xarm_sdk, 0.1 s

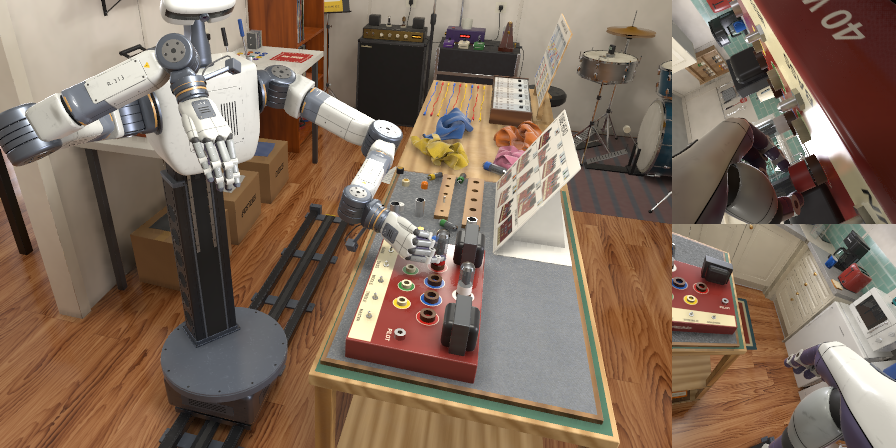R 524 -166 337, 0 0 -100, 100 0 0, 96, tips 15 -12 123, 21 106 124, 4 106 125, -13 107 122, -28 104 102. L 725 253 103, 48 83 -30, -86 50 2, 15, tips 15 -25 124, 15 -65 126, 7 -45 63, -10 -43 55, -22 -42 50. Base. Camera 1423 -538 788, -70 50 -51, 58 82 2
right.set_servo_cartesian([523.6, -166.4, 336.9, -180.0, 0.0, 90.0])
right.set_gripper_position(850)
right.move_thumb(14.9, -12.0, 123.1)
right.move_index(21.1, 105.6, 124.2)
right.move_middle(4.0, 106.3, 125.3)
right.move_ring(-12.5, 106.7, 121.6)
right.move_little(-28.1, 104.4, 102.2)
left.set_servo_cartesian([725.2, 252.9, 102.9, 176.1, 72.6, -124.1])
left.set_gripper_position(132)
left.move_thumb(15.3, -25.3, 124.4)
left.move_index(15.4, -65.1, 125.6)
left.move_middle(6.8, -45.2, 62.9)
left.move_ring(-9.8, -42.9, 55.4)
left.move_little(-21.9, -41.6, 50.5)
base.move(0.0, 0.0, 0.0)

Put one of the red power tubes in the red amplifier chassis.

right.set_servo_cartesian([523.7, -166.3, 337.0, -180.0, 0.0, 90.0])
left.set_servo_cartesian([725.5, 253.4, 102.9, 176.0, 72.6, -124.1])
left.set_gripper_position(1)
left.move_thumb(16.5, -37.3, 121.4)
left.move_index(17.0, -53.9, 122.9)
left.move_middle(6.8, -45.3, 62.9)
left.move_ring(-10.0, -42.3, 55.8)
left.move_little(-21.5, -41.6, 50.4)
base.move(-0.1, 0.0, 0.0)
